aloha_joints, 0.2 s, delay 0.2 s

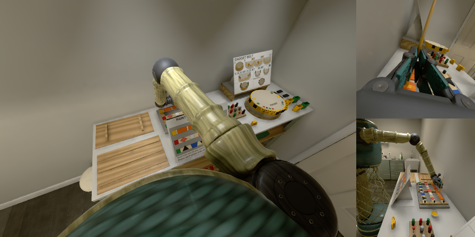R joints 95 -1 -5 66 -83 -89 -30, 831 -481 131, -10 -100 1, -100 10 1, 7. Torso joints 828. Base. Head -27 50. Camera 119 -36 822, 58 -29 -76, -45 -89 0
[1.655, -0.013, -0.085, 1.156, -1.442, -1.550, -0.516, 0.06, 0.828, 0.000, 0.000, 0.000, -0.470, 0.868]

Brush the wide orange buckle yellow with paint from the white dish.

[1.686, -0.007, -0.069, 1.247, -1.463, -1.544, -0.447, 0.00, 0.827, 0.000, 0.000, 0.000, -0.470, 0.868]
